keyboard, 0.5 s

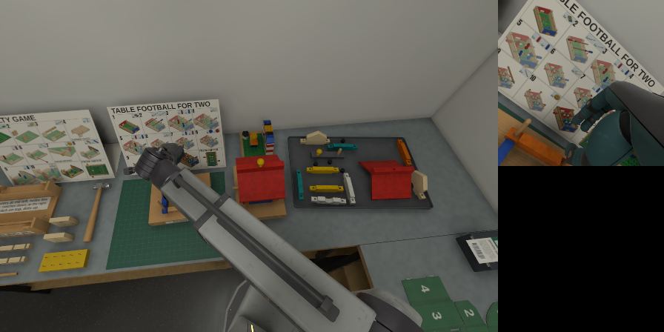R -271 705 429, 1 100 4, -9 -4 100, 26, tips 15 27 122, 24 68 123, 7 68 123, -9 31 78, -18 32 70. Base. Head 29 59. Camera 895, 0 86 52, 100 0 0

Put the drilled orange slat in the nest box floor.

> d113 r21 w14 k1 e14 l1
